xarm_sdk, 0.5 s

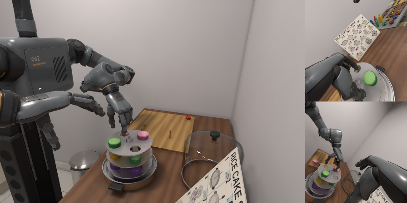R 435 -291 332, 25 44 -86, 44 74 51, 96, tips 17 -13 122, 29 106 123, 6 107 125, -18 107 121. L 442 -60 203, 1 -2 -100, -89 46 -1, 39, tips 16 -8 123, 27 -84 125, 6 -44 75, -13 -40 67. Base. Camera 705 -626 544, -22 91 -35, 97 24 1
right.set_servo_cartesian([435.4, -291.1, 331.6, 149.6, -0.2, 149.8])
right.set_gripper_position(850)
right.move_thumb(16.8, -12.7, 121.9)
right.move_index(29.1, 106.0, 123.5)
right.move_middle(5.6, 107.0, 124.6)
right.move_ring(-18.0, 106.8, 121.1)
left.set_servo_cartesian([442.0, -59.7, 203.0, -179.2, -0.7, -117.2])
left.set_gripper_position(347)
left.move_thumb(16.4, -8.0, 123.5)
left.move_index(26.9, -83.8, 125.1)
left.move_middle(5.6, -43.6, 74.6)
left.move_ring(-13.1, -40.0, 66.8)
base.move(0.0, 0.0, 0.0)

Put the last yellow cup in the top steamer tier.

right.set_servo_cartesian([435.3, -289.7, 331.9, 149.7, -0.2, 149.8])
left.set_servo_cartesian([465.5, 58.2, 189.7, -180.3, -4.7, -128.6])
left.move_thumb(16.5, -7.7, 123.5)
left.move_index(27.2, -84.0, 125.1)
left.move_middle(5.6, -43.6, 74.8)
left.move_ring(-13.2, -40.1, 66.3)
base.move(0.1, 0.0, 0.0)
